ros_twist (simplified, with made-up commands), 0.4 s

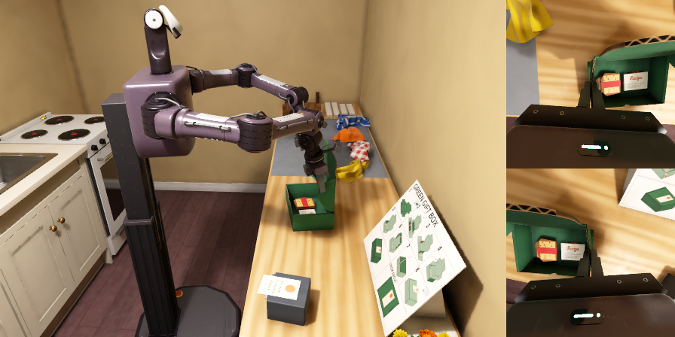R 600 -109 189, 24 3 -97, 15 -99 0, 2. L 604 133 189, 24 -4 -97, -18 -98 0, 2. Base. Camera 326 -1267 870, 2 89 -45, 100 -4 -4

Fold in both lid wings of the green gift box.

right_twist: {linear: {x: -0.025, y: 0.026, z: -0.016}, angular: {x: 0.02, y: -0.22, z: -0.50}}
right_gripper: {position: 0.000}
left_twist: {linear: {x: -0.025, y: -0.026, z: -0.015}, angular: {x: -0.03, y: -0.20, z: 0.51}}
left_gripper: {position: 0.000}
cmd_vel: {linear: {x: 0.000, y: 0.000}, angular: {z: 0.000}}
